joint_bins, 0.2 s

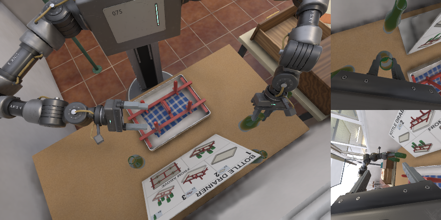R joints 82 56 -89 127 -7 0 -32, 498 -81 1118, 31 94 -15, 36 -26 -89, 90. L joints 109 52 -117 100 -56 3 -59, 594 358 960, 32 -18 -93, -31 -95 8, 29. Torso joints 719. Base. Camera 700 -38 1678, -34 5 -94, 30 95 -5

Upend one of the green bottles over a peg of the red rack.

128 128 128 127 128 129 128 208 131 138 142 124 132 157 136 0 128 128 128 128
